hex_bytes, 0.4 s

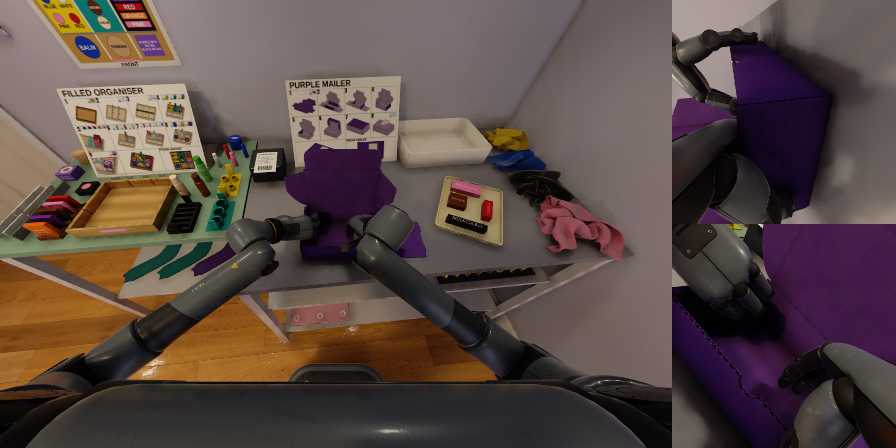R 60 550 345, -1 100 -6, -25 5 97, 74, tips 17 3 124, 27 90 125, 6 97 126, -17 91 121. L -98 556 423, 0 62 78, -100 0 1, 8, tips 13 -39 122, 25 -63 124, 6 -64 124, -14 -64 121. Base. Head 0 53. Camera 590, 0 80 61, 100 0 0

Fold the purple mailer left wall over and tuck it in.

6EE73F59172D7426003D08008008008008008008007BE7F580080080066E7C06D3803AEB7F392B82192D81581772880E80073E80E7F075C801800800800800800
